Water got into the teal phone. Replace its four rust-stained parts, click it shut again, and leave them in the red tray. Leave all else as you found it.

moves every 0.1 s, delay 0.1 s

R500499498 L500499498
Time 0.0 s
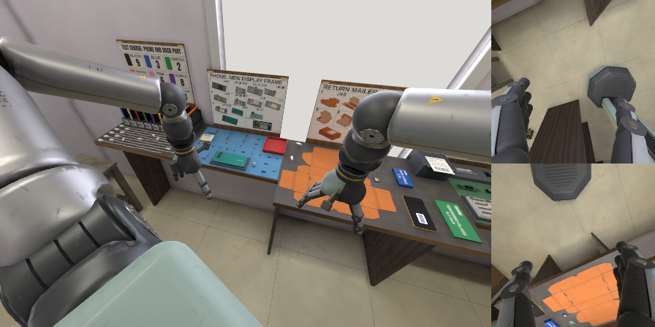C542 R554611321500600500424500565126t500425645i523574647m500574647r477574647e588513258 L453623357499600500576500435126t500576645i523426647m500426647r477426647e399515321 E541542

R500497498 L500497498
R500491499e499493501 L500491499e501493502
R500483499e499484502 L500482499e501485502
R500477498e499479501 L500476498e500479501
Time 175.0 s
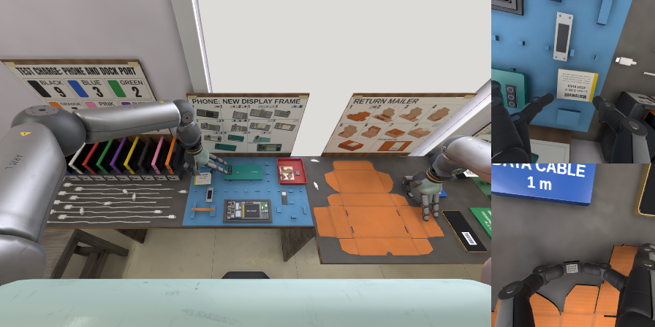C554 R673682339512599497519495402025t500478629i523599633m500520631r477603629e623571288 L451669360501600499401501488061t500540645i523397629m500462647r477397629e404564313 E500554

hold
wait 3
R498498498
hold
hold
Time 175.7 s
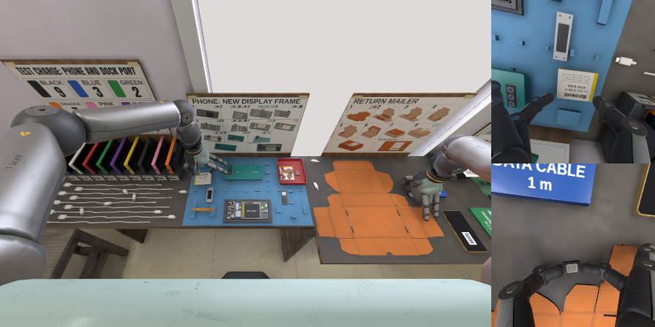C554 R673682339512599498519495402025t500478629i523599633m500520631r477603629e623570288 L451669360501600499401501488061t500540645i523397629m500462647r477397629e404564313 E500554

Rt500502500i500504497m500498500
Rt500505500m500495500
hold
Rt500504500m500495500
Rt500499500m500499500
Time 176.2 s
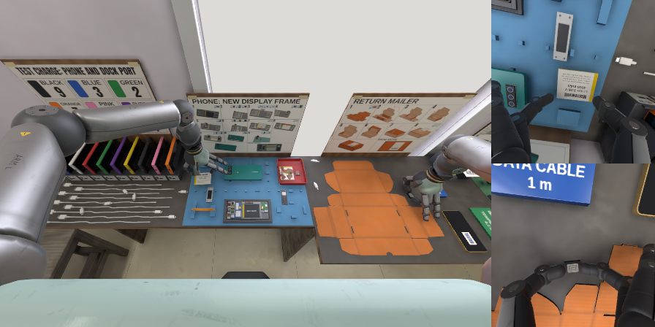C554 R673682339512599498519495402019t500481629i523602630m500517631r477603629e623570288 L451669360501600499401501488061t500540645i523397629m500462647r477397629e404564313 E500554

Rt500500499i500499501m500496498r500498502
Rt500501498i500495504m500495497r500494505
Ri500494505r500494505
Rt500504499i500494505m500494498r500494505
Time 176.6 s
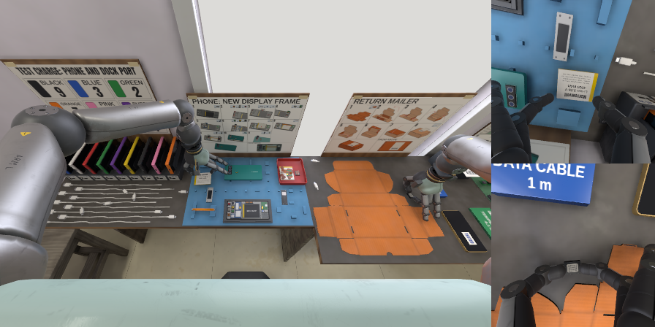C554 R673682339512599498519495402018t500480629i523600632m500516630r477600632e623570288 L451669360501600499401501488061t500540645i523397629m500462647r477397629e404564313 E500554

Rt500504499i500494505r500494505
Ri500494505r500494505
Rt500504498i500493505m500494497r500494505
hold
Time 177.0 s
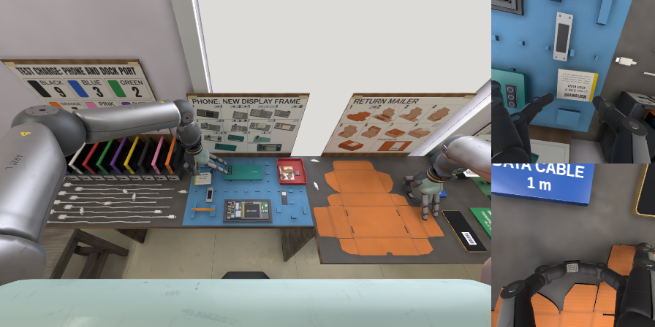C554 R673681338512599497519495402018t500481629i523593637m500516631r477598634e623571289 L451669360501600499401501488061t500540645i523397629m500462647r477397629e404564313 E500554

R499497499r500492506
R499490499i500496502r500492506
R497481498501498500500i500496502
R489474496501495500500i500496502
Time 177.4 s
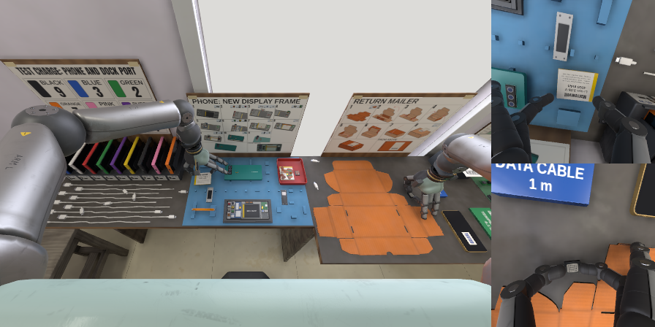C554 R672679338512599497519495402018t500481629i523588640m500516631r477591639e626567286 L451669359501600499401501488061t500540645i523397629m500462647r477397629e404564313 E500554

R478472494500491500500i500495503
R463481492500489500500i500494503
R450492491500488501500
R445499491500487501500
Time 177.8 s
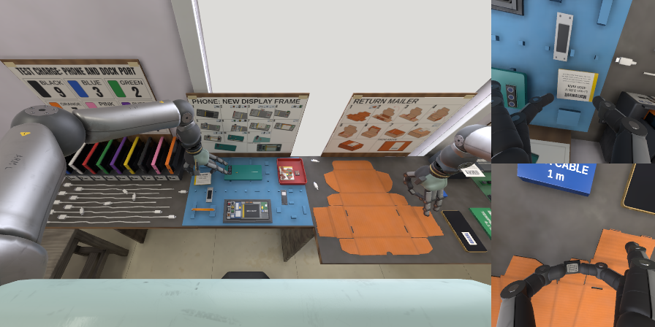C554 R661670337513599500532496405018t500481629i523582643m500516631r477589640e634557275 L451669360501600499401501488061t500540645i523397629m500462647r477397629e404564313 E500554

R444499492499486501500i500497501
R445499491499487501500
R445499491500487501500
R446499491500487501500e498498505
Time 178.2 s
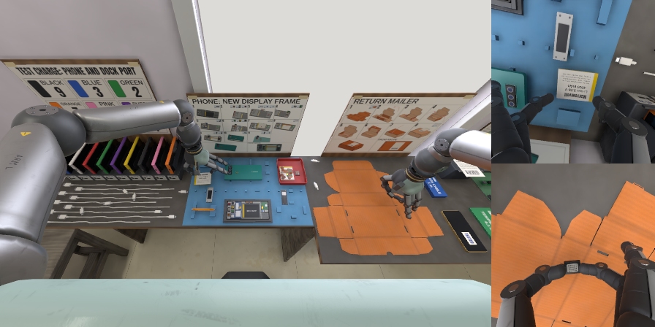C554 R637670333512599502551495414018t500481629i523579645m500516631r477589640e637556271 L451669360501600499401501488061t500540645i523397629m500462647r477397629e404564313 E500554

R445499490499487501500e496497509
R445499491499487501500e494500513
R446500491499487501500e492502516
R446499491500487501500e491502517
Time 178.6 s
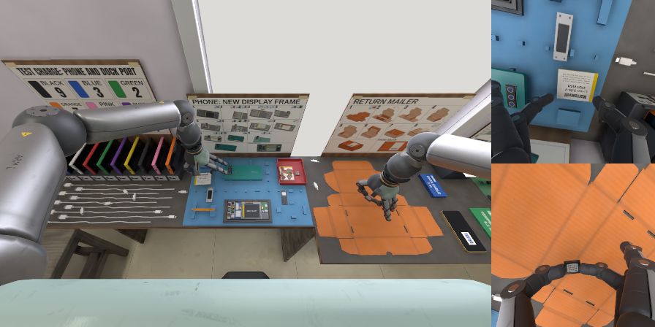C554 R614670330511599503567495426018t500481629i523578645m500516631r477589640e635555275 L451669360501600499401501488061t500540645i523397629m500462647r477397629e405564313 E500554

R446499491500487501500e488502521
R445499491499487501500
R447499491499487500500
R446499491500487500500
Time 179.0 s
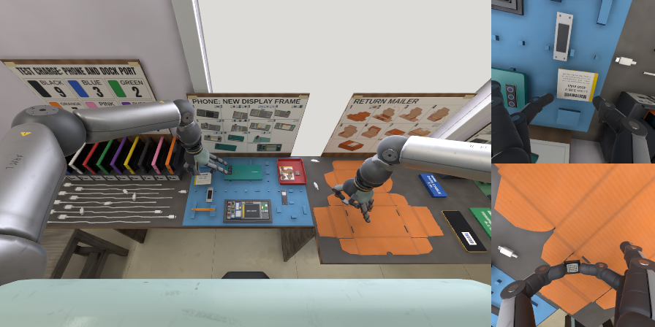C554 R590670326509600504580496441018t500481629i523578645m500516631r477589640e629557285 L451669360501600499401501488061t500540645i523397629m500462647r477397629e405564313 E500554

R447499492500487501500
R446499491499487501500
R446499491499487500500e467504535
R446499491499487500500e463503535
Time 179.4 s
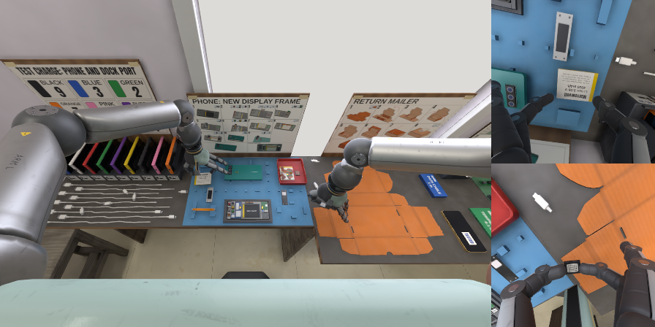C554 R567670322507600505591496458018t500481629i523578645m500516631r477589640e617559298 L451669360501600499401501488061t500540645i523397629m500462647r477397629e405564313 E500554

R446499492500487500500
R447499492500487501500
R446500491499487501500
R446500491499487500500
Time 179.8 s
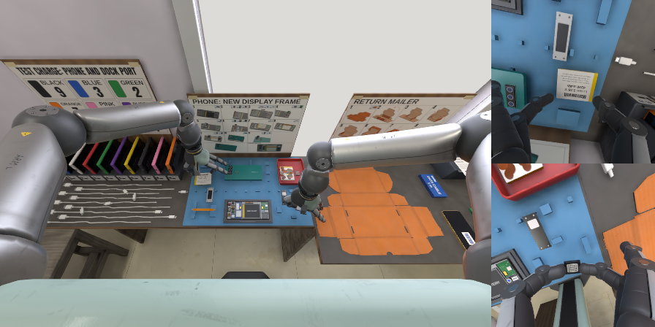C554 R543670319505600506597496477018t500481629i523578645m500516631r477589640e600562310 L451669360501600499401501488061t500540645i523397629m500462647r477397629e405565313 E500554

R448500492500488500500
R453503492500488500500e454507517
R460507493500489500500e459506513
R476512496500493500500
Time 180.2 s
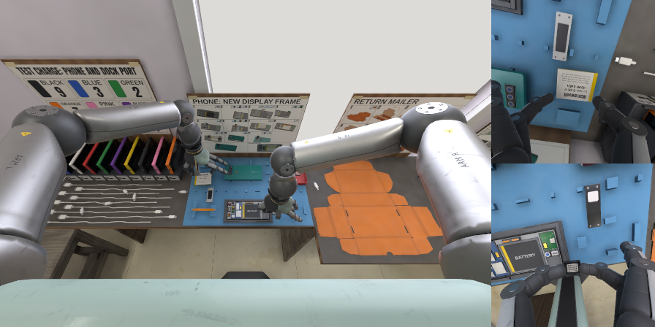C554 R522671315505600506600496495018t500481629i523578645m500516631r477589640e580565318 L452669359501600499401501488061t500540645i523397629m500462647r477397629e405565313 E500554

R492516498500496500500
R500511499
hold
hold
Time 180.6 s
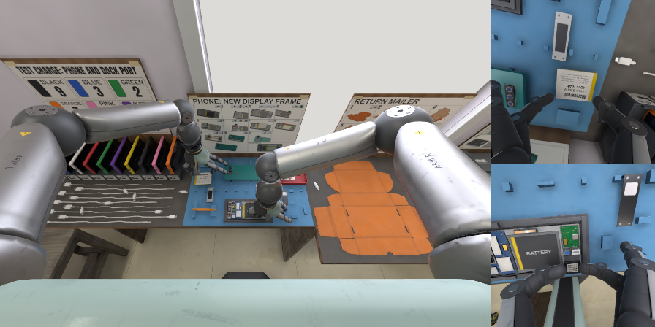C554 R517676315505600506600495501018t500481629i523578645m500516631r477589640e577568318 L451669359501600499401501488061t500540645i523397629m500462647r477397629e405564313 E500554

hold
hold
hold
R501500499
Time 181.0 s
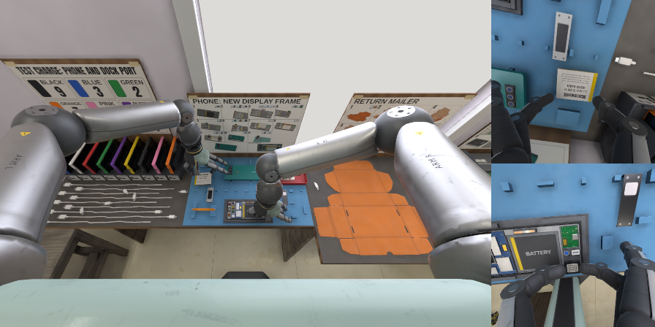C554 R517676315504600506600496501018t500481629i523578645m500516631r477589640e577568318 L451669360501600499401501488061t500540645i523397629m500462647r477397629e405564313 E500554

R502500500
R502500500
hold
R501500499
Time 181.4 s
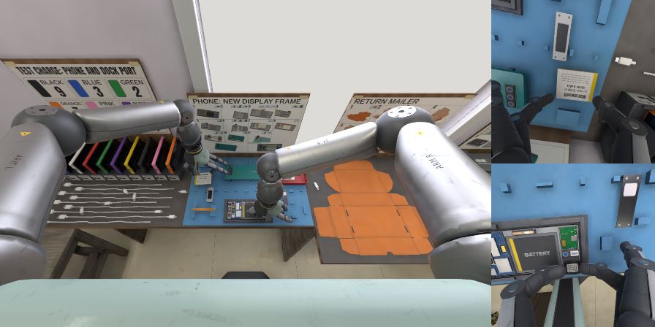C554 R518677315504600506600496501018t500481629i523578645m500516631r477589640e578568318 L451669359501600499401501488061t500540645i523397629m500462647r477397629e405564313 E500554

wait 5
R500501499499501500500
R499503500498502500500
R499504500
hold
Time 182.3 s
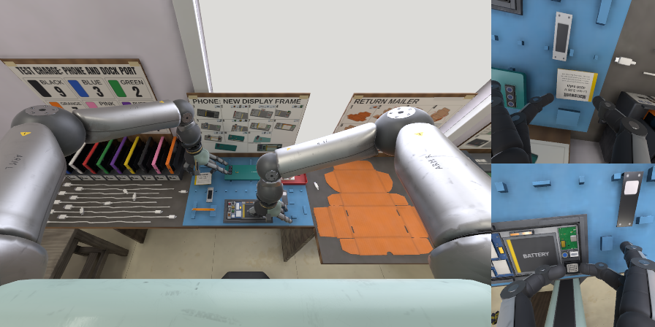C554 R518678315505600504600495499018t500481629i523578645m500516631r477589640e577569318 L451669360501600499401501488061t500540645i523397629m500462647r477397629e405564313 E500554

R500501499
R500501499
hold
R499501500
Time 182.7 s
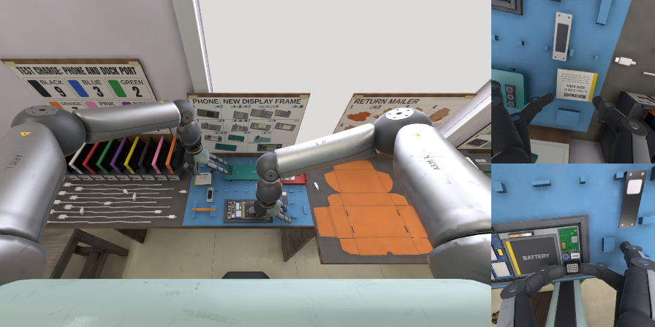C554 R518678315505600504600495499018t500481629i523578645m500516630r477589640e577569318 L451669360501600499401501488061t500540645i523397629m500462647r477397629e405564313 E500554

R498501501
R498501501
R499500500502500501500
R500500499504500501500
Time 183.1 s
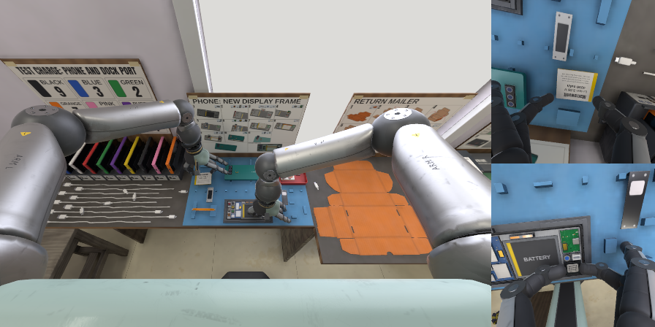C554 R517678316505600505600495499018t500481628i523578645m500517631r477589640e577569318 L451669360501600499401501488061t500540645i523397629m500462647r477397629e405564313 E500554

R500500499504500501500
R500500499504500501500
hold
hold
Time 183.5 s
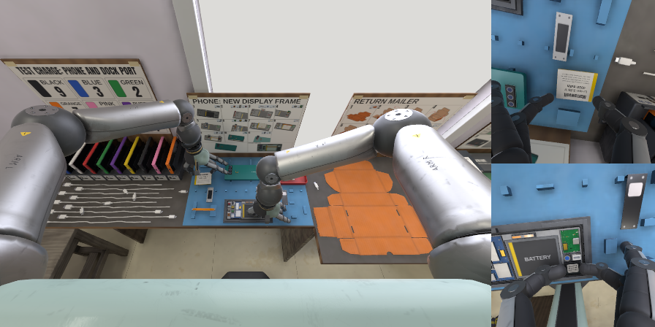C554 R517678316503599510600497499018t500481629i523578645m500517631r477589640e578570318 L451669360501600499401501488061t500540645i523397629m500462647r477397629e405564313 E500554

Rt500503499i500499500m500495498
R500499499t500501500i500499500m500498500
Rt500499500i500501500m500501500
Ri500501500
Rt500498500
R501499499t500498500m500502500
R501498499i500511494m500503500r500506495
R501497499i500516491r500509493
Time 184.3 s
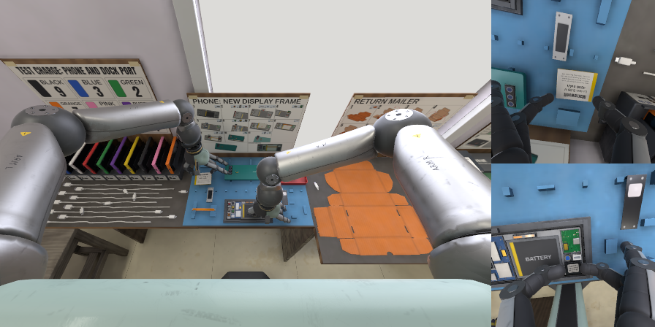C554 R517678316503599510600497499021t500479629i523579645m500518631r477589640e578569318 L451669359501600499401501488061t500540645i523397629m500462647r477397629e405564313 E500554

R500495499i500519488r500507494
R500492499i500513491r500507495
R500489499i500509493
R501488499i500506495r500511491
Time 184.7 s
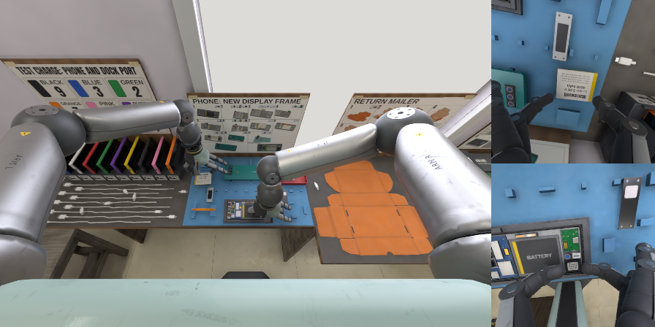C554 R517676316503599510600497499024t500479629i523598633m500520631r477594637e578567318 L451669359501600499401501488061t500540645i523397629m500462647r477397629e405564313 E500554

R501492499r500508493
Rr500504497
Rr500503497
hold
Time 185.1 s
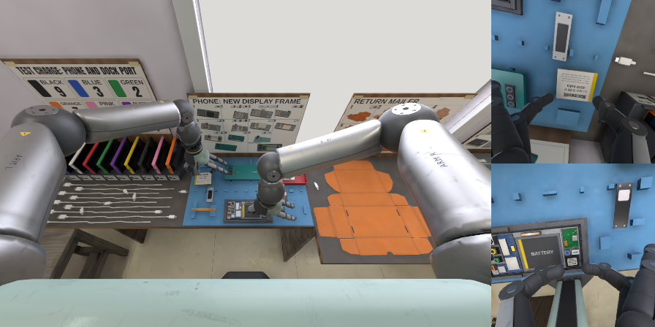C554 R517673316503599510600497499024t500479629i523602630m500520631r477601631e578566318 L451669360501600499401501488061t500540645i523397629m500462647r477397629e405564313 E500554

Rr500502498
hold
hold
R502493500t500498500m500501500 L500503498500501500500
R506487501 L499508498500502500500
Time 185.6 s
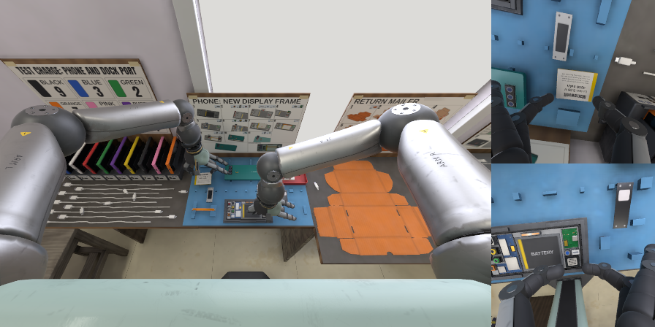C554 R517673316503599510600497499024t500479629i523602630m500520631r477603629e579566318 L451669360501600499401501489061t500540645i523397629m500462647r477397629e405565313 E500554

R516486505499500501500 L498510498500503500500
R527489509498500501500 L498510498500503500500
R536492513498500501500 L499507498
R538493514498499501500 L500505499501501500500
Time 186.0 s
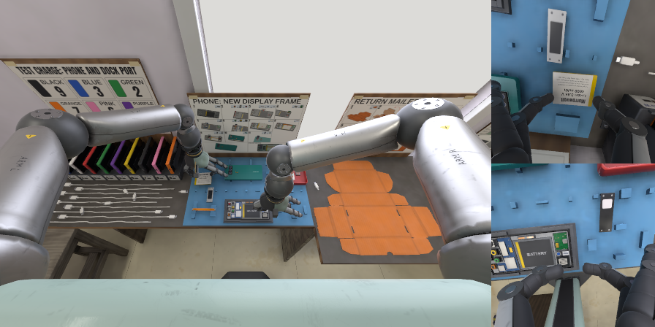C554 R526668319502600509600498499026t500477629i523602629m500521631r477603629e591561315 L451674359501600498400501493061t500540645i523397629m500462647r477397629e406567313 E500554

R524495508 L500502499
R509498502499500500500
hold
hold
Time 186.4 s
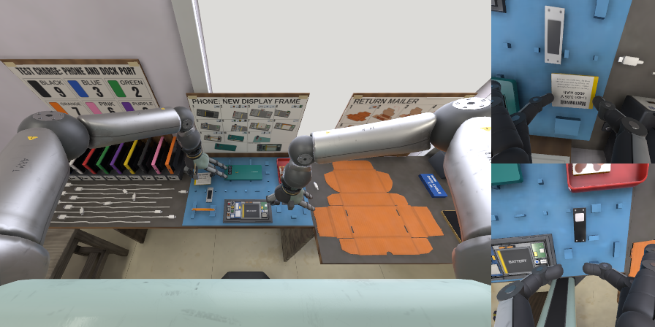C554 R534667323501600507600499499027t500477629i523602629m500521631r477603629e597559313 L450675359501600499400501493061t500540645i523397629m500462646r477397629e405567313 E500554

R499499499
hold
R510498503 Lm500503500
R528495510498500501500 Lm500505500
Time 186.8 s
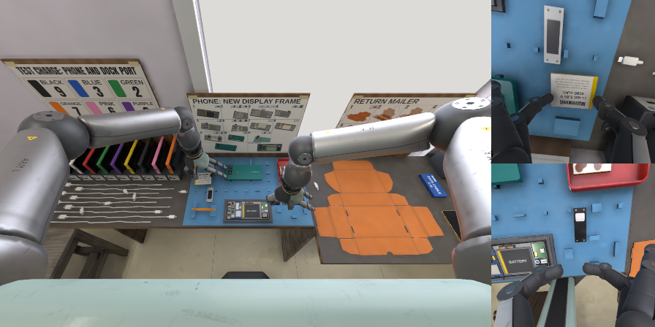C554 R534666323501600507600499500027t500477629i523602629m500521631r477603629e598559312 L450675359501600499400501493061t500540645i523397629m500461646r477397629e405567313 E500554

R540493514497500501500
R545492516497500501500
R540493515498500501500e526488482 Lm500505500
R534494513498500501500 Lm500505500
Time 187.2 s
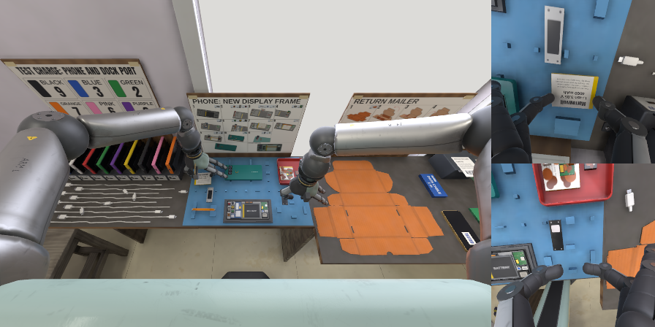C554 R551664329500600503600500499027t500477629i523602629m500521631r477603629e612554303 L450675359501600499400501493059t500541645i523397629m500464646r477397629e405567313 E500554

R527494510 Lm500505500
R520496507499500500500 Lm500501500
R512497504 Lt500495499i500502502m500508499r500502501
R505498501 Lt500489498i500506505m500516497r500506505
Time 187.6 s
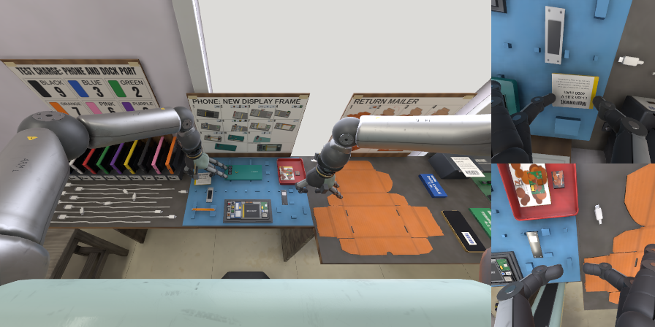C554 R562662334499600501600501500027t500477629i523602629m500521631r477603629e617553299 L450675359501600499400501493058t500541645i523397629m500465646r477398629e405567313 E500554

Lt500486497m500521495r500506505
R499499499 Lt500488498i500506505r500506505
Li500506505m500517496r500506505
Li500506505r500507505
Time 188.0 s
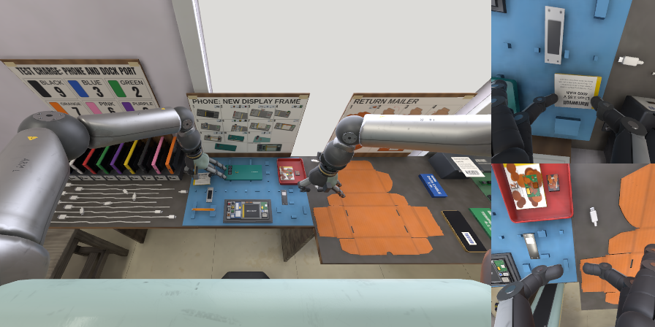C554 R563662334499600501600501500027t500477629i523602629m500521631r477603629e617552299 L450675359501600499400501493051t500537644i523403634m500469646r477404634e405567313 E500554

Li500507505r500507504
Li500507504r500507504
Lr500507504
Li500505503r500507504
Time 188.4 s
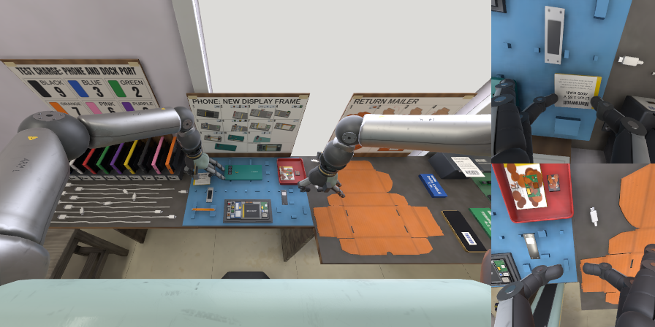C554 R563662334499600501600501500027t500477629i523602629m500521631r477603629e617553299 L450675359501600499400501493051t500537644i523412640m500469646r477412640e405567313 E500554

Li500507504r500507504
Li500507504r500507503
hold
hold
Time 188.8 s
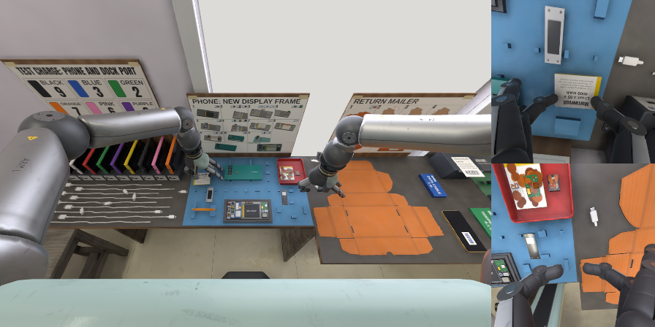C554 R563662334499600501600501500027t500477629i523602629m500521631r477603629e617553299 L450675359501600499400501493051t500537644i523418644m500469646r477420644e405567313 E500554

hold
hold
R499499499
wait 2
R499499499
hold
L499499499
L499491499
L502483497
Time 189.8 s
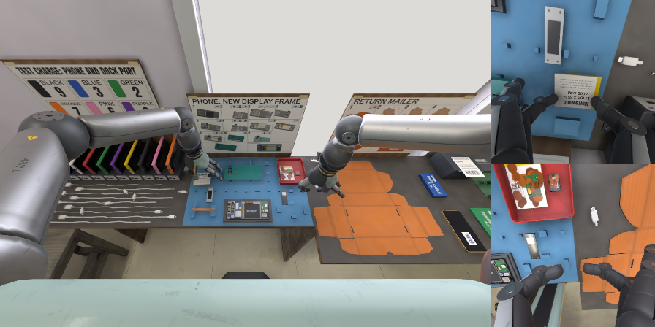C554 R562662334499600501600501500027t500477629i523602629m500521631r477603629e617552299 L450674359501600499400501493051t500537644i523420644m500469646r477422645e405567312 E500554

L514481490500501500500
L526485481
L536491474500501499500
L540497470499502499500
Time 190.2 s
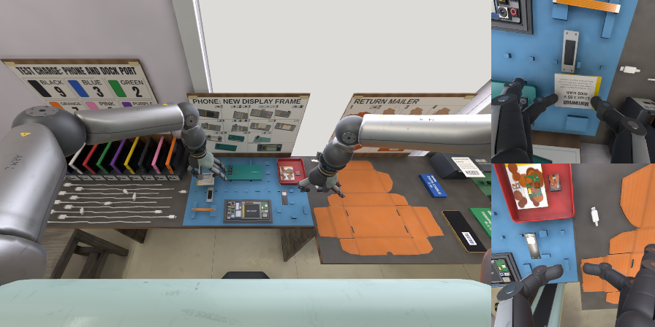C554 R562662334499600501600501500027t500477629i523602629m500521631r477603629e617552299 L460668352501600499400501494051t500537644i523420644m500469646r477422645e406565313 E500554

L543500468e522503508
L543499469500501500500e525505508
L544499468500501500500e526507507
L542499468499502499500e527508506
